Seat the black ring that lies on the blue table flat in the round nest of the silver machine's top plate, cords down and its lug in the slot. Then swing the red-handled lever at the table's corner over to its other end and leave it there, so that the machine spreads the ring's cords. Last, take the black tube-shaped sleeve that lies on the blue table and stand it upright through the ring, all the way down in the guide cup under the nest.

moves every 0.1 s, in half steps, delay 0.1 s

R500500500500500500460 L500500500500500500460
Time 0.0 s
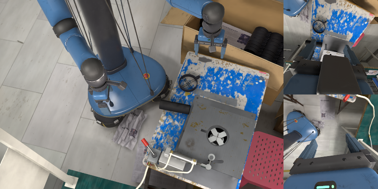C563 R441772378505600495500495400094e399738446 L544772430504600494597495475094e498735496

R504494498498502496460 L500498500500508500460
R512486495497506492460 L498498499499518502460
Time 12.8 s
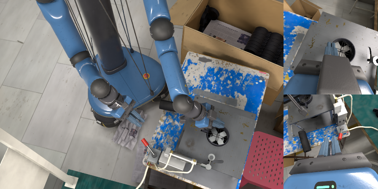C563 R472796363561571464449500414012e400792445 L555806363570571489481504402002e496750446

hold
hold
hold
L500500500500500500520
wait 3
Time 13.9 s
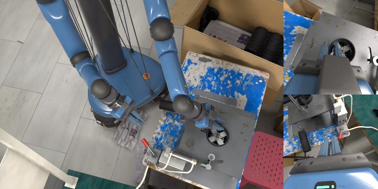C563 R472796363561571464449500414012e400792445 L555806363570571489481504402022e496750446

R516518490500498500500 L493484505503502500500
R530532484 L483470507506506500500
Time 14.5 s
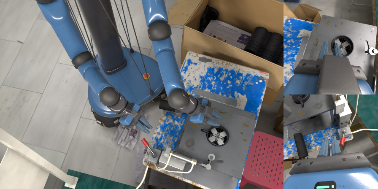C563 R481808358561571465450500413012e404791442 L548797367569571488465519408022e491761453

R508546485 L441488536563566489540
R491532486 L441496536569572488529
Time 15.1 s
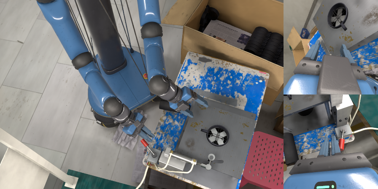C563 R480817354562570465450500413012e403791441 L530794378568572486427566482070e483773463

R464506466 L442510529570574487500
R468506467 L443520532567572487500
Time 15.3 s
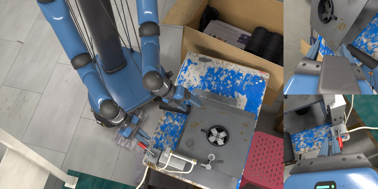C563 R475817349562570465451500413012e401790439 L523795382568572485434569529070e479778468

R472502468 L441530536562568487500
R480500472 L439540537559566488500
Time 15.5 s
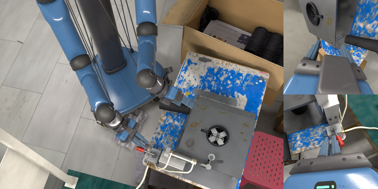C563 R473817346562570465451500413012e401789437 L516798386567572485449560561070e477781472

R484500476 L439550537559564488500
R487500481 L437556535556562488500
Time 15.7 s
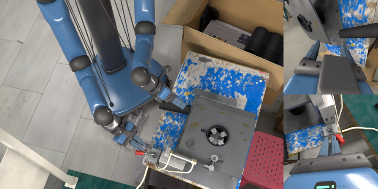C563 R471817343562570465451500413012e401789435 L509803390567572484470546583070e474784477

R494500489 L440556535553560488500
R497500492 L447550533547554488500
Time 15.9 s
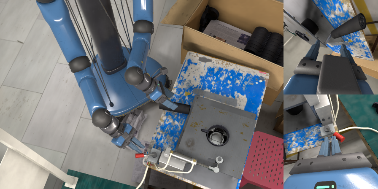C563 R470818342562571465451500413012e401788434 L502809394567573483493528596070e472787482

R497498495 L455542527539544492500
R497494497 L467530519529530494500
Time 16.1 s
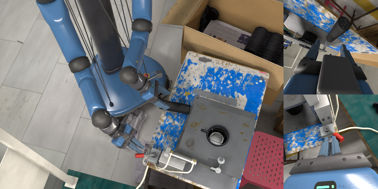C563 R470818342562571465451500413012e401788434 L497814398567573483513512598070e471788486

R496488502 L479520511518520497500
R496476507 L489510504508510499500
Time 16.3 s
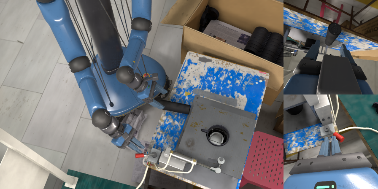C563 R470818342562571465451500413012e401788434 L495816400566573483521503598070e471789487

R494466513500500500500
R488452514
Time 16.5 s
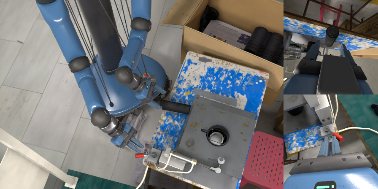C563 R469814343561571465451500413012e401789435 L493818400566573483526499597070e470789487

R481444513
R471442509
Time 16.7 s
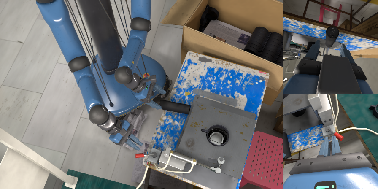C563 R467809344562571465451500413012e400789435 L493818400566573483526499597070e470789487

R462444504
R463450502
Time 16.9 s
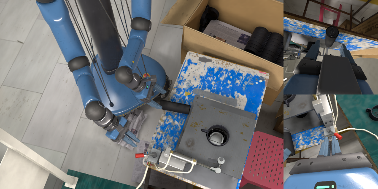C563 R464802345561571465451500413012e399789435 L493818400566573483526499597070e470789487

R469456499
R479468500
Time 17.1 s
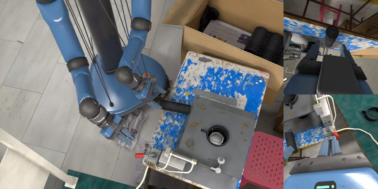C563 R460797346561571465451500413012e398789434 L493818400566573483526499597070e470789487

R486480501
hold
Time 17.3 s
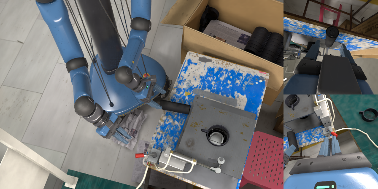C563 R458794346561571465451500413012e398789433 L493818400566573483526500597070e470789487

hold
R500500500 L501500498
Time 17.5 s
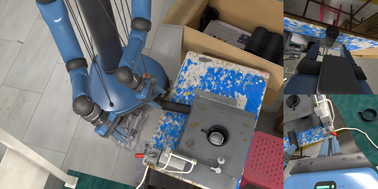C563 R457794346561571465451500413012e398789433 L493818400566573483526500597070e470789487

L504504498
L508512499
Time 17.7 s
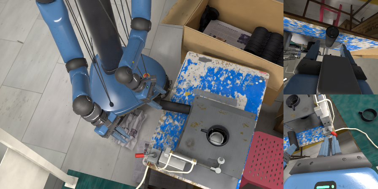C563 R457794346561571465451500413012e398789433 L493818400566573483526500597070e471789487

L515524498
L518534495498498499500
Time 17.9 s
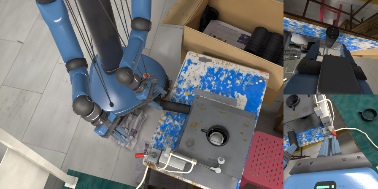C563 R457794346561571465451500413012e398789433 L495820400566573483526499597070e471789487

L519538493
L519538493
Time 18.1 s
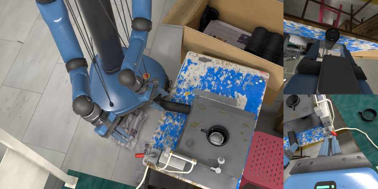C563 R457794346561571465451500413012e398789433 L497824399566573483525500597070e472789487

L517532496
L511524499499500502460
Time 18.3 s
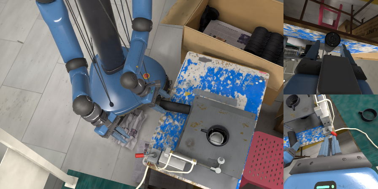C563 R457794345561571465451500413012e398789433 L499828398567573483525500597070e472789487

L506516500500500500460
L503510500500500500460
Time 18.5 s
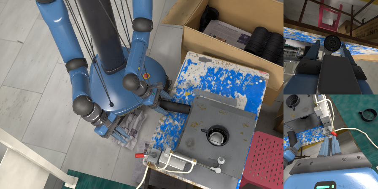C563 R457794346561571465451500413012e398789433 L500830398566573483525500597070e473789487

L501504498500500500460
L500500500500500500460
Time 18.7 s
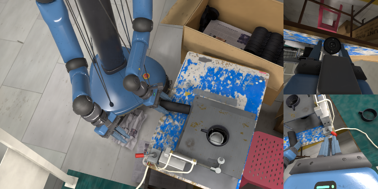C563 R457794346561571465451500413012e398789433 L500831398566573483525500597048e473789487

L500500500500500500490
L500500500500500500490
L500500500500500500490
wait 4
L499490504
